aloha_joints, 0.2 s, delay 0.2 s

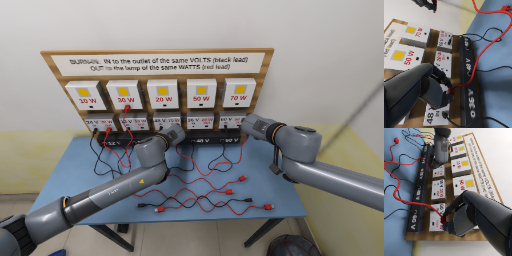R joints 23 80 -50 129 4 -31 28, 562 -190 277, 65 -18 -74, 49 85 21, 2, tips 13 33 123, 25 59 125, 6 45 63, -14 43 56. L joints 21 42 -52 111 -9 -45 18, 595 92 187, 61 24 -75, -58 78 -22, 2, tips 14 -34 122, 25 -60 124, 6 -45 63, -14 -43 56. Torso joints 819. Base. Camera 131 3 726, 70 2 -72, 3 -100 0
[0.364, 0.739, -0.902, 1.932, -0.165, -0.791, 0.308, 0.02, 0.014, -0.034, 0.122, 0.025, -0.060, 0.124, 0.006, -0.045, 0.063, -0.014, -0.043, 0.056, 0.403, 1.398, -0.869, 2.255, 0.067, -0.537, 0.482, 0.02, 0.013, 0.033, 0.123, 0.025, 0.059, 0.125, 0.006, 0.045, 0.063, -0.014, 0.043, 0.056, 0.819, 0.000, 0.000, 0.000]

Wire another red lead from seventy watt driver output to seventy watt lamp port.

[0.484, 0.925, -0.980, 1.901, 0.123, -0.457, 0.135, 0.00, 0.020, -0.055, 0.114, 0.023, -0.038, 0.115, 0.006, -0.045, 0.064, -0.013, -0.042, 0.057, 0.932, 1.449, -1.247, 2.095, 0.644, -0.200, 0.034, 0.00, 0.021, 0.057, 0.114, 0.023, 0.034, 0.114, 0.006, 0.045, 0.063, -0.013, 0.043, 0.056, 0.819, 0.000, 0.000, 0.000]
